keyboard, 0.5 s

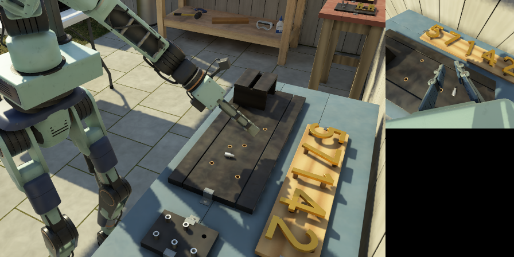R 149 539 734, 75 65 -11, 15 -33 -93, 30. Base. Camera 633, 0 60 80, 100 0 0

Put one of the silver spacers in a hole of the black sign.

> a8 r4 s3 k12 q14 j4
